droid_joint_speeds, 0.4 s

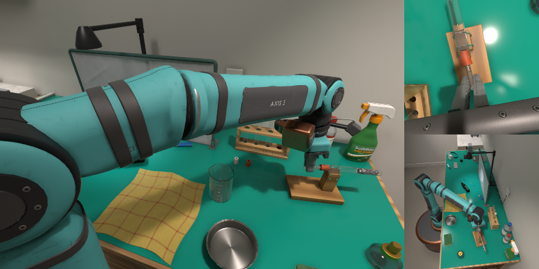R joints 38 -3 103 -7 72 -136, 519 -388 962, 4 -18 -98, -98 -19 0, 8. Camera 9 -238 1362, 78 28 -56, 33 -94 0

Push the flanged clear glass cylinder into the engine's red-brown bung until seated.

[0.09, 0.10, -0.14, 0.22, 0.25, -0.15, 0.79]
